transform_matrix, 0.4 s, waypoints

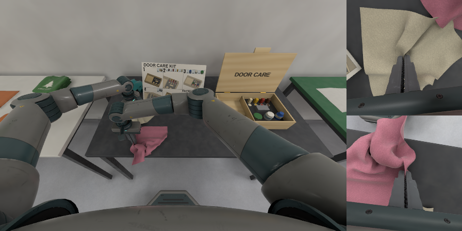R 450 228 26, -1 0 -100, 0 100 0, 2. L 656 258 14, 0 1 -100, -91 42 0, 3. Base. Head 0 52. Camera 124 1 683, 62 0 -79, 0 -100 0
right matrix: -1.000 -0.003 -0.013 0.450 -0.003 1.000 -0.003 0.228 0.013 -0.002 -1.000 0.026; gripper: 0.002
left matrix: -0.422 -0.907 0.001 0.656 -0.906 0.422 0.006 0.258 -0.006 0.002 -1.000 0.014; gripper: 0.003
base: 0.000 0.000 0.000
head: 0.000 0.906

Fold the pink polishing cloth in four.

right matrix: -1.000 -0.003 -0.014 0.436 -0.003 1.000 -0.004 0.228 0.014 -0.004 -1.000 0.028; gripper: 0.000
left matrix: -0.425 -0.905 0.000 0.655 -0.905 0.425 0.002 0.259 -0.002 0.001 -1.000 -0.009; gripper: 0.005
base: 0.000 0.000 -0.001
